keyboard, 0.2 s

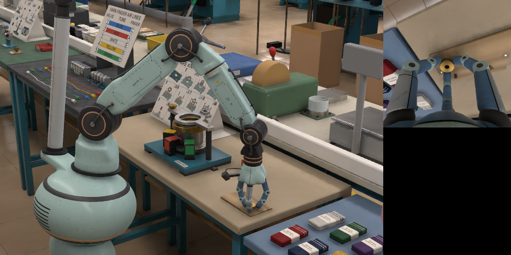R 189 914 1705, 0 100 0, 26 0 97, 30, tips 0 -22 147, 19 11 147, -21 13 147. Base. Camera 937, 0 35 94, 100 0 0

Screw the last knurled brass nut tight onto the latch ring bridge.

> x20 thumb 0 7 -4 index -12 -7 -7 middle 16 -10 -6
